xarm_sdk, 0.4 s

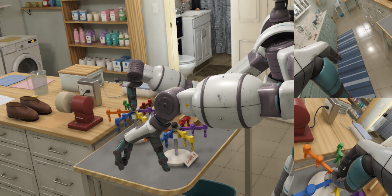R 790 -199 200, 1 1 -100, 45 -89 -1, 21, tips 22 35 154, 34 76 154, 9 77 155. L 423 601 335, 0 0 -100, -100 0 0, 119, tips 21 14 152, 30 -130 154, 6 -130 154. Base. Camera 2 1582 952, 35 -87 -35, -94 -33 -9
right.set_servo_cartesian([789.8, -199.2, 199.7, -179.5, -0.7, 27.0])
right.set_gripper_position(150)
right.move_thumb(21.7, 34.9, 153.6)
right.move_index(33.6, 75.8, 154.4)
right.move_middle(8.6, 76.9, 155.0)
left.set_servo_cartesian([423.4, 601.2, 335.4, 180.0, 0.0, -90.0])
left.set_gripper_position(850)
left.move_thumb(21.5, 13.6, 151.9)
left.move_index(29.9, -129.7, 153.6)
left.move_middle(5.8, -130.2, 154.5)
base.move(0.0, 0.0, 0.0)

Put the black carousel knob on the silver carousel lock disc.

right.set_servo_cartesian([788.9, -200.5, 198.6, -179.3, -0.1, 28.0])
right.set_gripper_position(168)
right.move_thumb(21.6, 34.1, 153.7)
right.move_index(33.7, 77.7, 154.3)
right.move_middle(8.6, 77.8, 155.1)
left.set_servo_cartesian([423.1, 600.8, 335.5, 180.0, 0.1, -90.0])
base.move(0.1, -0.1, 0.0)
